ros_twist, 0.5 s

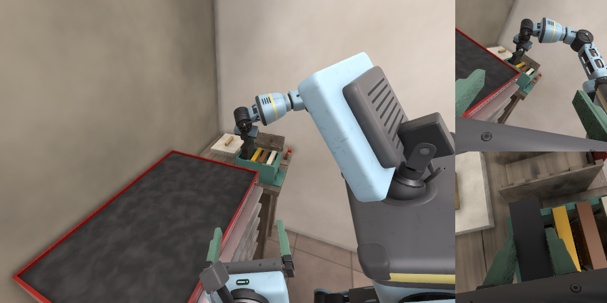R 563 -515 988, -4 -55 -84, -100 9 0, 36. L 402 171 1183, 22 -97 -7, -93 -23 28, 110. Base. Camera 352 419 1523, 28 -80 -53, -95 -33 -2

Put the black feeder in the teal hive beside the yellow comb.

right_twist: {linear: {x: 0.000, y: 0.000, z: -0.097}, angular: {x: 0.00, y: 0.00, z: 0.00}}
right_gripper: {position: 0.000}
left_twist: {linear: {x: 0.000, y: 0.000, z: 0.000}, angular: {x: 0.00, y: 0.00, z: 0.00}}
left_gripper: {position: 0.110}
cmd_vel: {linear: {x: 0.000, y: 0.000}, angular: {z: 0.000}}
